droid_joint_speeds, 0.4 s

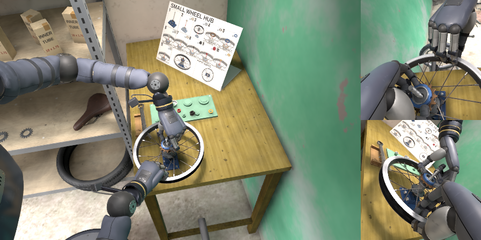R joints 26 12 -69 98 12 -42 19, 410 162 78, 19 28 -94, 51 79 34, 9, tips 15 33 124, 21 57 126, 5 58 125, -12 59 122, -28 54 109. L joints 30 53 -42 88 95 -65 -48, 474 260 95, -19 -11 -97, -45 89 -1, 22, tips 18 -20 107, 17 -71 108, 6 -44 64, -10 -41 57, -21 -40 52. Torso joints 778. Base. Camera 475 -289 897, 6 63 -77, 98 -17 -6

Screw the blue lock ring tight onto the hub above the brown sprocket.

[0.00, 0.00, 0.00, 0.00, -0.01, 0.00, 0.00, 1.00, 0.000, 0.000, 0.000, 0.000, 0.000, 0.000, 0.000, 0.000, 0.000, 0.000, 0.000, 0.000, 0.000, 0.000, 0.000, 0.58, -0.50, -0.33, -0.74, -0.03, -1.18, -1.45, 0.92, 0.000, 0.000, 0.000, 0.000, 0.000, 0.000, 0.000, -0.003, -0.005, -0.001, -0.002, -0.003, 0.000, -0.004, -0.003, 0.000, 0.000, 0.000, 0.000]
